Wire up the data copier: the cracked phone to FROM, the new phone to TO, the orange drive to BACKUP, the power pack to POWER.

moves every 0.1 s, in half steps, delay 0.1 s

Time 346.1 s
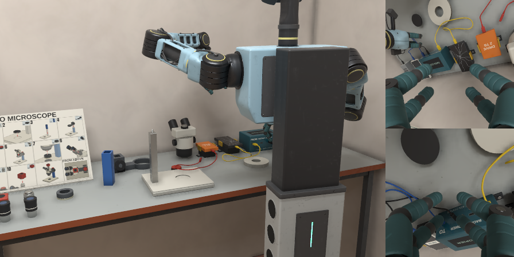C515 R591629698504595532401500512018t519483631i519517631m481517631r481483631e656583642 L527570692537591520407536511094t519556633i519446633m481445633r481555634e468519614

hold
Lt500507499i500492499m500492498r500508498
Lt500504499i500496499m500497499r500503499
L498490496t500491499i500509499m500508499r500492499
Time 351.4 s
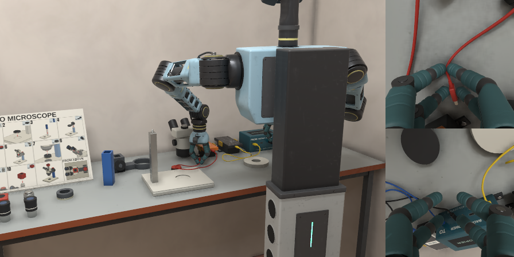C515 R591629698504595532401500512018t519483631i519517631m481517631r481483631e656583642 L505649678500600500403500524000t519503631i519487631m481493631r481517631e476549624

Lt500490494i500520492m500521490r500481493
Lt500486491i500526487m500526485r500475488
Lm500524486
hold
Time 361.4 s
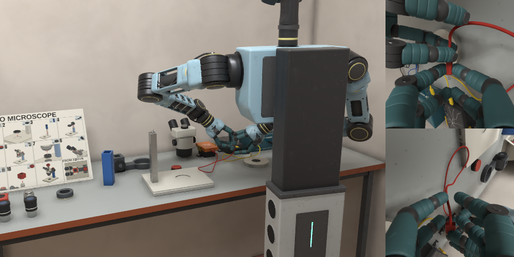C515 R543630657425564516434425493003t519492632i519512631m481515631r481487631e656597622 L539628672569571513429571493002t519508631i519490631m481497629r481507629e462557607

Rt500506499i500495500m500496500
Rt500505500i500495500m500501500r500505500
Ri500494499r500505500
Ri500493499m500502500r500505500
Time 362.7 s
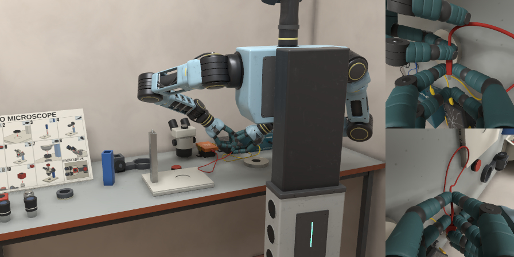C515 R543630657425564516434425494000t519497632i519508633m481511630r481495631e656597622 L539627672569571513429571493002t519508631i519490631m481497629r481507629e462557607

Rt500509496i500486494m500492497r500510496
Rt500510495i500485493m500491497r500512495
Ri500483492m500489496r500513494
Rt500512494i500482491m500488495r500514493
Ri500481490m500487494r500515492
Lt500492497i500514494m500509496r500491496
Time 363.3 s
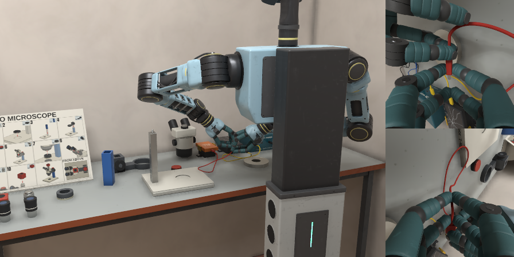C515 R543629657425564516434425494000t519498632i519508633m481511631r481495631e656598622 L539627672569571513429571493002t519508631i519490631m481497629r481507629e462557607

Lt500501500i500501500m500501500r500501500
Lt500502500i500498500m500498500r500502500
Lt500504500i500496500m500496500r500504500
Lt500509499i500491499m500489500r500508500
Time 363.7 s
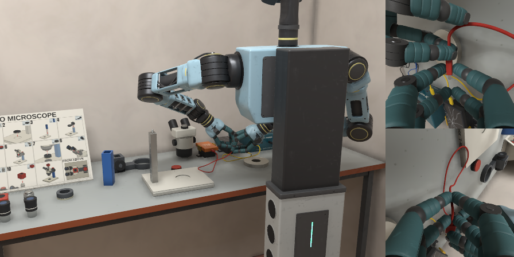C515 R543629657425564516434425494000t519498632i519508632m481511631r481495631e656598622 L539628672569571513429571493007t519511631i519488632m481495629r481510630e462557607

Rt500511494i500483492m500489495r500513493 Lt500509500i500491499m500488501r500507501
Rt500508496i500488494m500494497r500509496 Lt500505500i500495499m500490501r500506501
Rt500507497i500489495m500495498r500507497 Lm500494501
L496494500
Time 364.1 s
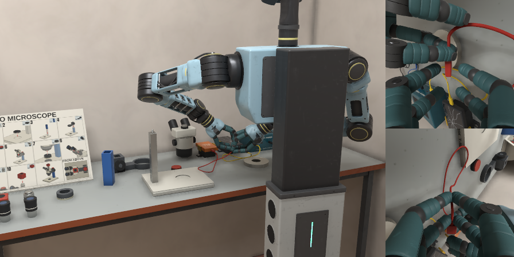C515 R543629657425564516434425493000t519498632i519509632m481512630r481495631e656597622 L539628672569571513429571493022t519519631i519481631m481483630r481517631e462557607

L486484501
L470472500502498502500m500498500r500501500
L452460494501498508500
L441458483503496516500
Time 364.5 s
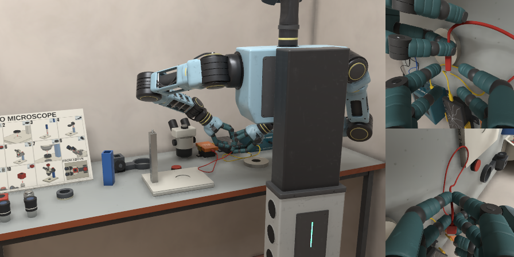C515 R543629657425564516434425493000t519497632i519509632m481512631r481495631e656597622 L535624672568572514429570493022t519519631i519481631m481481631r481518631e460555605

L436462473506494525500
R511500507500500496500 L437470463507492533500e467442457
R526502520501496488500 L439474459509490537500
R549504542504492476500 L439476457509492539500
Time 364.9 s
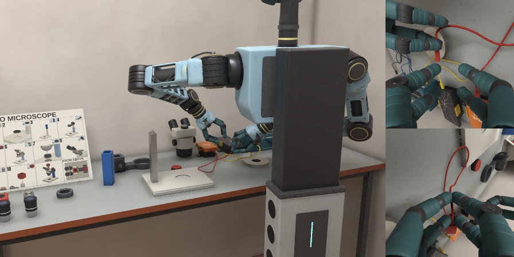C515 R545630658427567515432427493000t519497632i519509632m481512631r481495631e657597623 L523618667553582521417556492022t519519631i519481631m481481631r481519631e455546597

R569506560505488466500 L439478457509492539500
R582506573505486460500 L445482461507494535500
R588506579508486456500 L454484468508494531500
R590506580508486456500t500508496i500487494m500493497r500509496 L470490477504496522500
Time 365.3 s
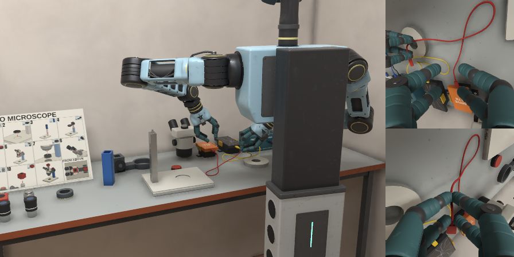C515 R558631670442580513419444484000t519497632i519509632m481512631r481495631e660590631 L514616661536589527408539491022t519519631i519481631m481481631r481519631e451541589

R590506580510486455500t500509496i500485494m500491497r500510496 L483494487
R592508580510486455500t500510495i500484493m500490496r500511494
R590508582512486455500t500511495i500483492m500488496r500513494
R592508580512486455500t500512494i500481491m500487495r500514493 L502498498
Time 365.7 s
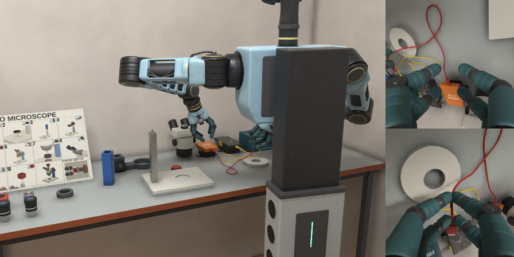C515 R573633684462592513409466475000t519498632i519509633m481512631r481495631e661584638 L512615660532591527407536491022t519519631i519481631m481481631r481519631e450540588

R590508580512486457500m500486494r500515492
R586514577514486457500
R580524577514486457500
R561536565513488463500
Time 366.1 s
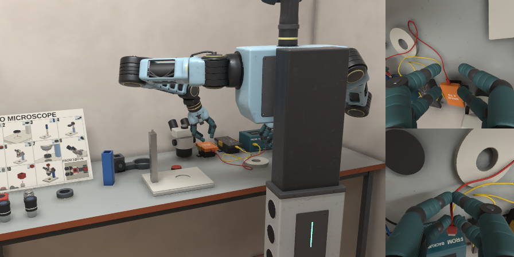C515 R588636697484597518407491466000t519498632i519509633m481512631r481495631e660579643 L512615660532591527407536491022t519519631i519481631m481481631r481519631e450540588

R534546547510490475500
R512542527
R501528510504498494500
Rt500511495i500483492m500489496r500513494
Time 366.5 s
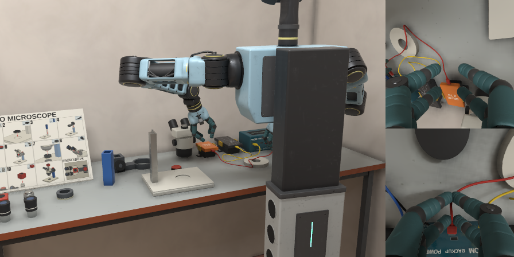C515 R590642702491598520407499462000t519498632i519509633m481512631r481495631e657579645 L512615660532591527407536491022t519519631i519481631m481481631r481519631e450540588

Rt500508496i500487494m500493497r500508496
Rt500507497i500489495m500495498r500507497
R500498498500500500500
R500498500
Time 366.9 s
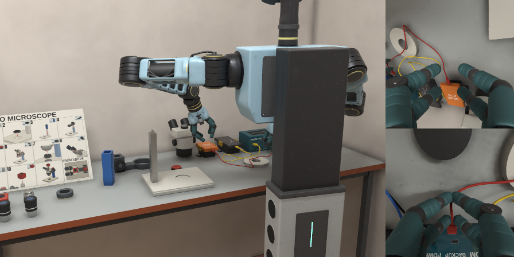C515 R590642701492598521407500463000t519498632i519509633m481512631r481495631e656579645 L512615660532591527407536491022t519519631i519481631m481481631r481519631e450540588

R496498504500500498500
R489498509502498496500
R487498513
R487498513502498496500
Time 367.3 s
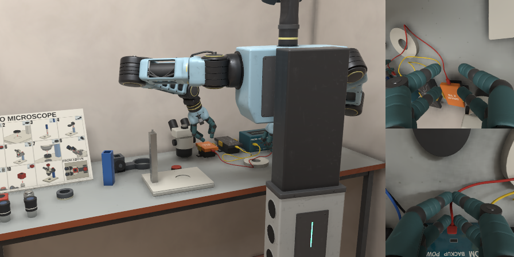C515 R589642703493598521408502462000t519498632i519509633m481512631r481495631e654579646 L512615660532591527407536491022t519519631i519481631m481481631r481519631e450540588

R491498509
R496498506502500498500
hold
hold
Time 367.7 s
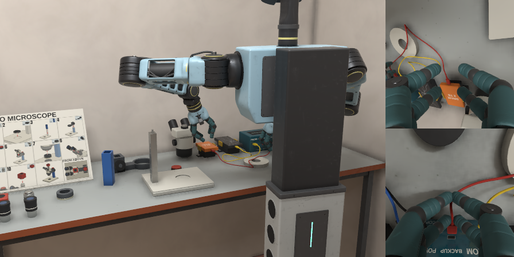C515 R588642704494597522408503462000t519498632i519509633m481512631r481495631e652579647 L512615660532591527407536491022t519519631i519481631m481481631r481519631e450540588

hold
R500498500
R500498504
R498498506500500498500
R497500508
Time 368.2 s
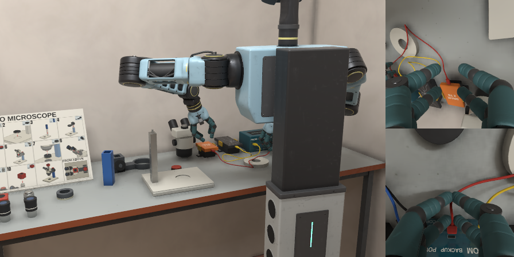C515 R588642705495597522408504462000t519498632i519509633m481512631r481495631e652579647 L512615660532591527407536491022t519519631i519481631m481481631r481519631e450540588

R498502506
R498502506
R497500508
R497498510
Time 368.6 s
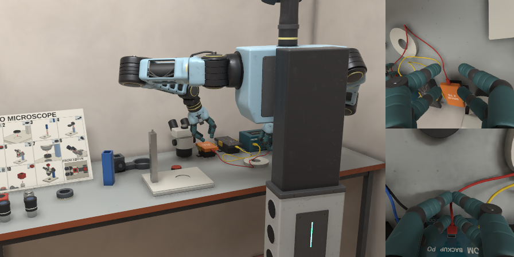C515 R587643706495597522408504462000t519498632i519509633m481512631r481495631e650579648 L512615660532591527407536491022t519519631i519481631m481481631r481519631e450540588

R497498512
R495498514t500508496i500487494m500493497r500508496
R495498516t500509495i500485493m500491496r500510495
R493498517t500510495i500484493m500489496r500511495
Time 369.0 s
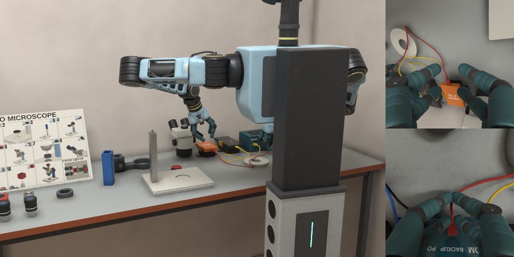C515 R587643707496598521408504462000t519498632i519509633m481513631r481496631e649579649 L512615660532591527407536491022t519519631i519481631m481481631r481519631e451540588

R493496517t500511495i500482492m500488496r500512494
Rt500511494i500481491m500486495r500514493
Rt500512494m500486494
Rm500486494
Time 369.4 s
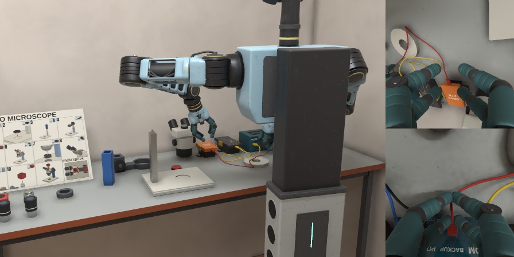C515 R587643708496598521408504461000t519498632i519509633m481512631r481496631e648579649 L513615660532591527407536491022t519519631i519481631m481481631r481519631e451540588

hold
Ri500480490
hold
hold
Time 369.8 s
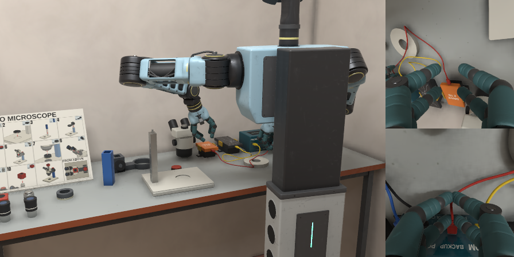C515 R586643709496598521408504462000t519498632i519509633m481512630r481496631e647579649 L512615660532591527407536491022t519519631i519481631m481481631r481519631e451540588

hold
hold
R498498504
hold
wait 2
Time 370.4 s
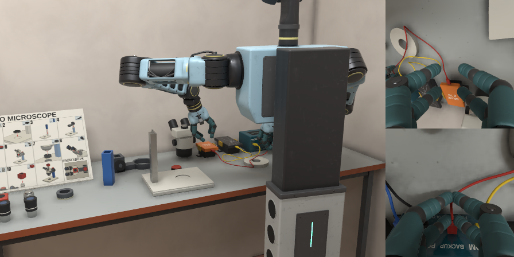C515 R586643709496598522408504462000t519498632i519509633m481512631r481496631e647579649 L512615660532591527407536491022t519519631i519481631m481481631r481519631e451540588

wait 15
R500498498
R503498492
R503498488
R505498486
Rr500514492
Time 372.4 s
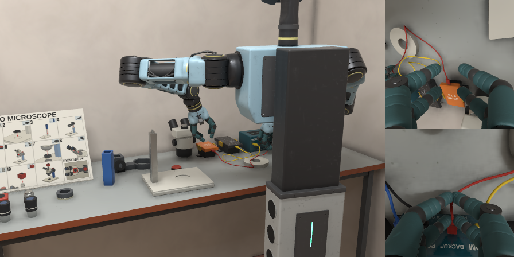C515 R586643709495597522408504462000t519498632i519509633m481512630r481496631e649579649 L512615660532591527407536491022t519519631i519481631m481481631r481519631e450540588

hold
hold
hold
hold
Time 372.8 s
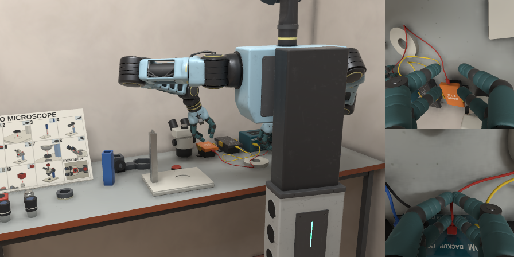C515 R586643708495597522408504462000t519498632i519509633m481512630r481496631e649579649 L512615660532591527407536491022t519519631i519481631m481481631r481519631e450540587

hold
hold
R500498500
R497498508
R493498515
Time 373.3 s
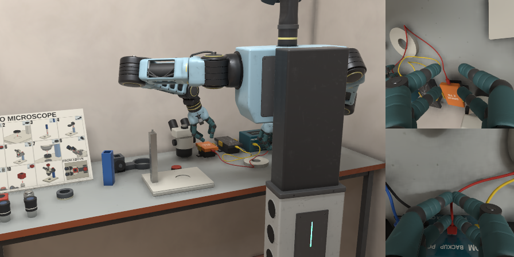C515 R586643708495597522408504462000t519498632i519509633m481512630r481496631e649579649 L512615660532591527407536491022t519519631i519481631m481481631r481519631e450540587

R492498519
R492498519
hold
hold
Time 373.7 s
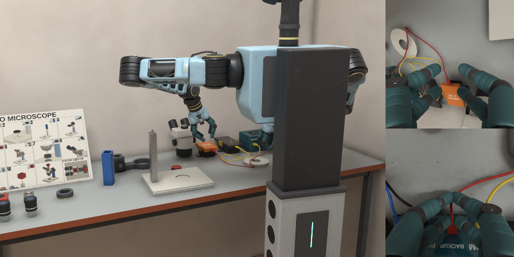C515 R586643709496598521408504462000t519498632i519509633m481512630r481496631e646579649 L512615659532591527407536491022t519519631i519481631m481481631r481519631e451540588

hold
Rr500514493
hold
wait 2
R495498512
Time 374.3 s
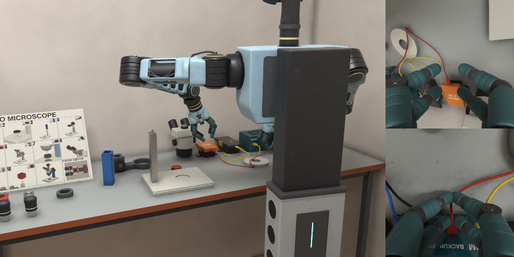C515 R586643709496598521408504461000t519498632i519509633m481512630r481496631e646579650 L512615660532591527407536491022t519519631i519481631m481481631r481519631e451540588

R497498508
R498498504
R500498502
hold
R498498502
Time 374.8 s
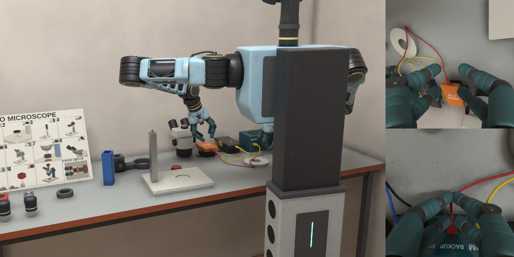C515 R586643709495598522408504461000t519498632i519509633m481512630r481496631e647579649 L512615660532591527407536491022t519519631i519481631m481481631r481519631e451540588

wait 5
R500500498500500500500
hold
hold
hold
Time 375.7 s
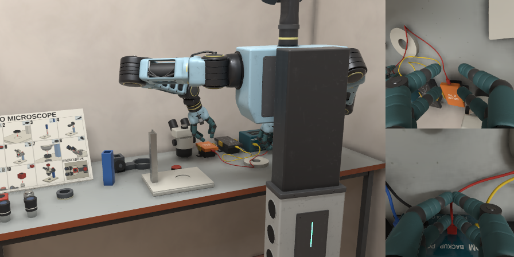C515 R586643709496598522408504462000t519498632i519509633m481512630r481495631e648579649 L512615660532591527407536491022t519519631i519481631m481481631r481519631e451540588

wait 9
Rt500511494i500481491
Rt500504497i500488494m500492497r500507496
Rt500493498i500500497m500500499r500495499
Rt500486499i500508498m500505500r500488500
Rt500487500m500506501r500488501
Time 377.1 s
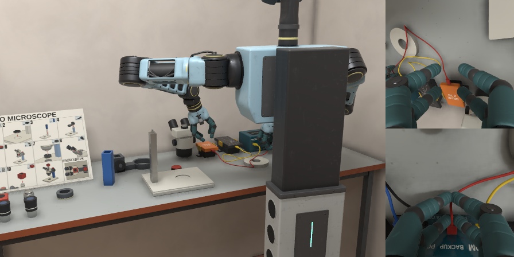C515 R586643709495598522408504462000t519494631i519508631m481512630r481493630e648579649 L512615660532591527407536491022t519519631i519481631m481481631r481519631e450540588

Rm500506502r500489501
R502498498t500497500m500504501r500496500
Ri500502501m500501500r500499500
R502492496
